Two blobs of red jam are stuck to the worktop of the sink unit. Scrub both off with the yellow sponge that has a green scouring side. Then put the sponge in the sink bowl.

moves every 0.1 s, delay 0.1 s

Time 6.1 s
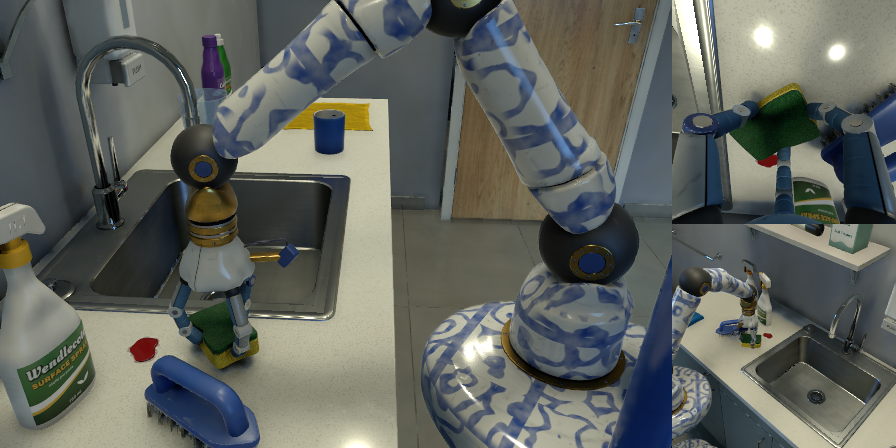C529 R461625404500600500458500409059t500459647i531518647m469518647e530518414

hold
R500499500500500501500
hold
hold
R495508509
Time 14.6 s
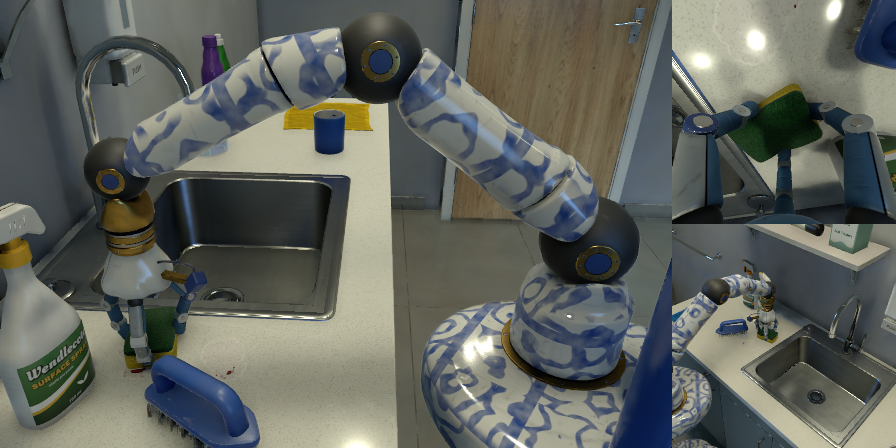C529 R435630407500600500422500437059t500459647i531518647m469518647e510536413

R495484486500507500500
R494492479500508500500
R493504480500507500500
R494507495500504500500
R498506508
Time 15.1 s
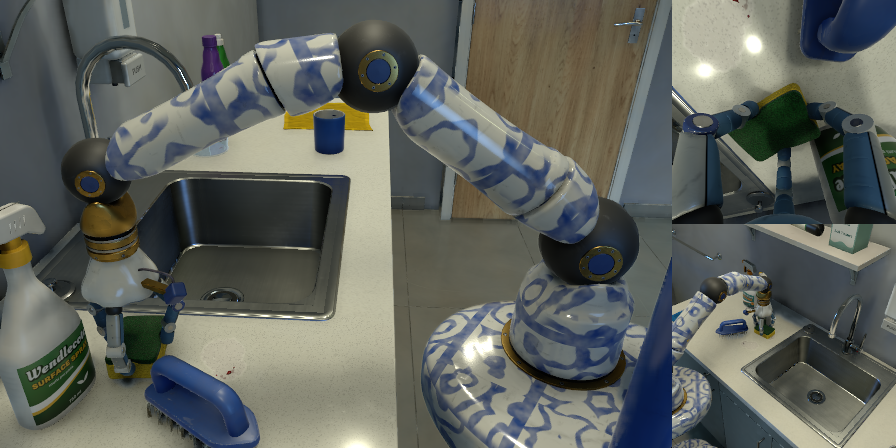C529 R432628399500600500415500447059t500459647i531518647m469518647e509537408

R501504507
R502504497
R502504486
R502505481
R502504485
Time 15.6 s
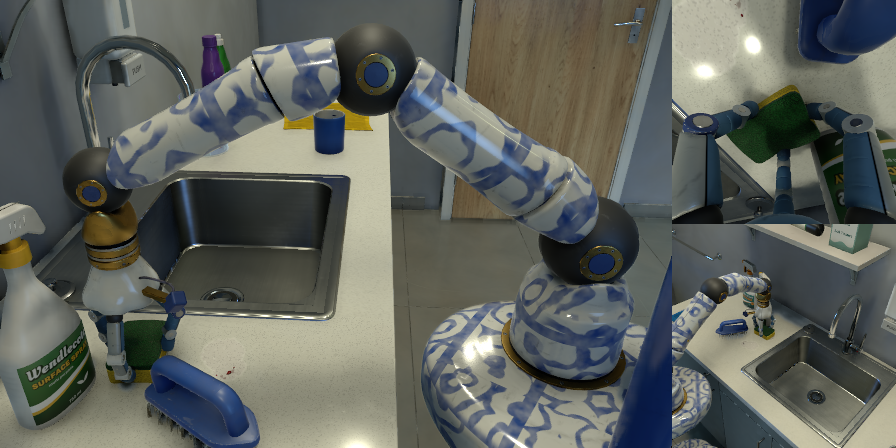C529 R433630398500600500415500447059t500459647i531517647m469517647e508538408

hold
R497501505
R492501514
R492502517i497499500
R494502515
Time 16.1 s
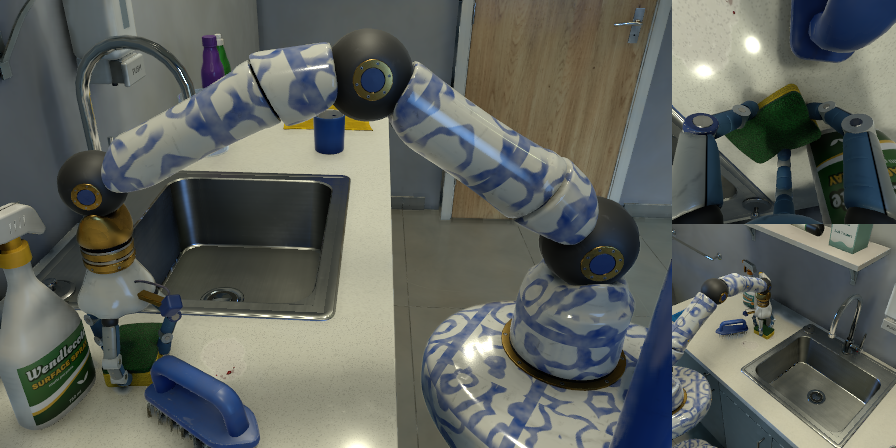C529 R431630399500600500415500447058t500459647i531517647m469518647e508539407

R498501507
R502502498
R506502488
R509501482
R508501484500500500500
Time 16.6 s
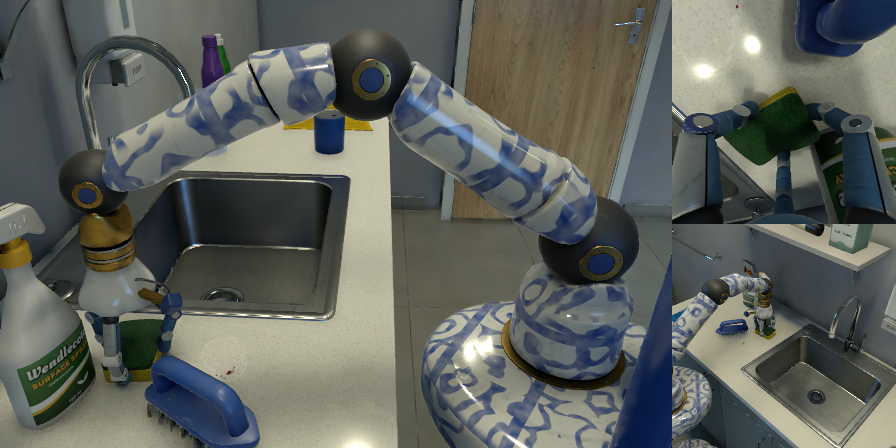C529 R432631397500600500415500447058t500459647i530517647m468517647e508538407

R506501491
R502501503
R500502512
R501502518
R503501519
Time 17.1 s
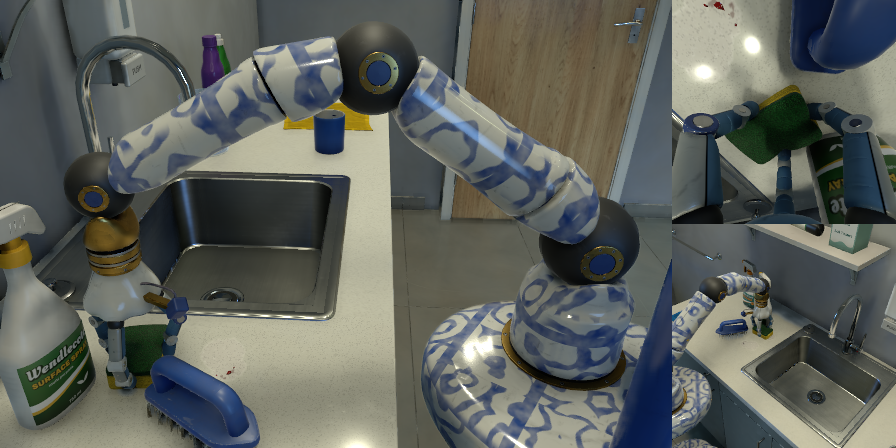C529 R434631399500600500415500447058t500460647i531518647m469519647e509537408

R504501510
R506500502500499500500
R511491506500493500500
R517482514500487500500
R530485513500483500500
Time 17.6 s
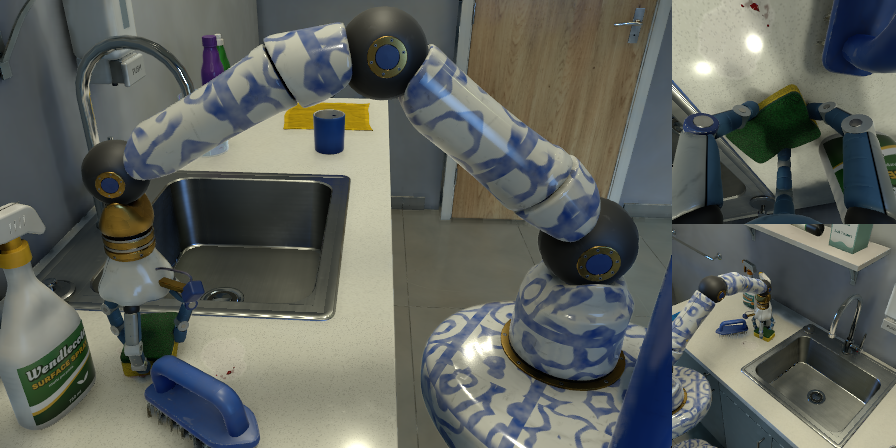C529 R438628403499600500419499441059t500460647i531518647m469518647e512534410

R541494503501482499500
R544498491501481499500
R541501482500481499500
R533506480500483499500
R524510484500486499500
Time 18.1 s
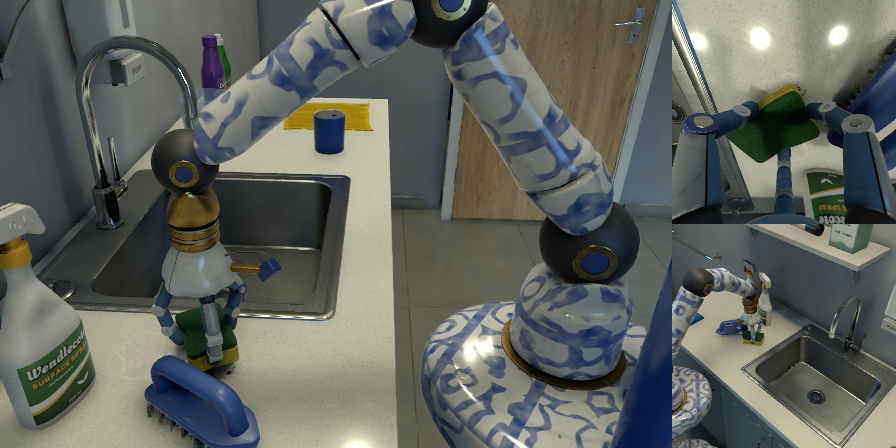C529 R460626400499600500446500416059t500460647i531518647m469518647e528519412

R509510496500492499500
R497508507
R497507506
R503506499
R508504490500500500500
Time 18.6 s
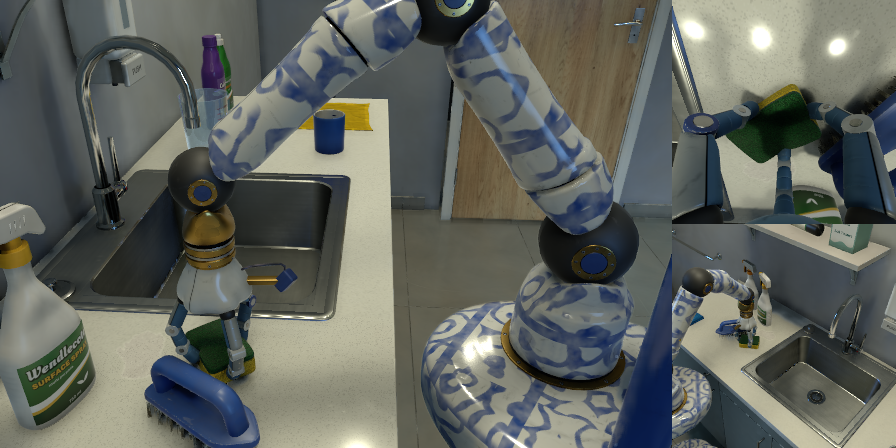C529 R462630400500600500453500412059t500460647i531518647m469518647e527520412

R510503485
R505502484
R498501488
R492501498
R489501508
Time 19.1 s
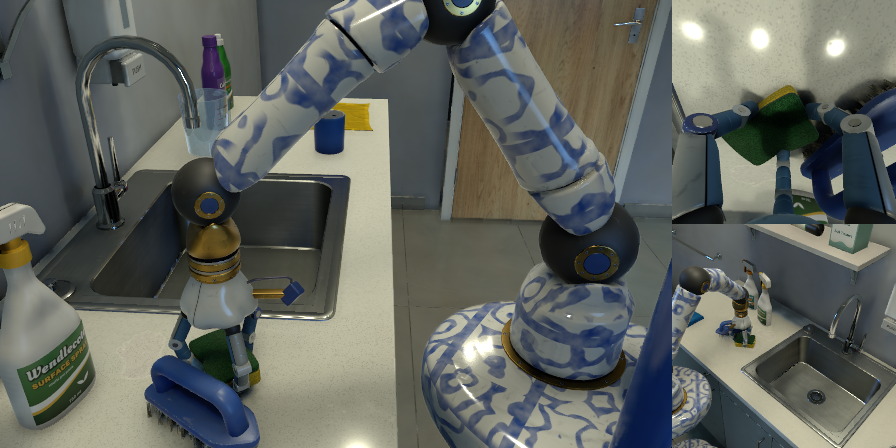C529 R464631394500600500453500412058t500459647i530516647m469517647e528519410

R490502514
R493501515
R502501511
R511502505
R516501496
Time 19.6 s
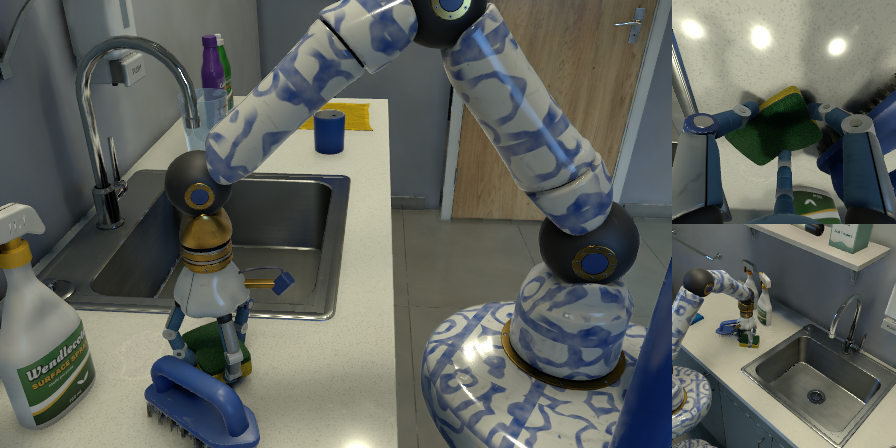C529 R461631399500600500453500412058t500460647i530518647m469519647e526521412

R515501489
R510501491
hold
hold
hold
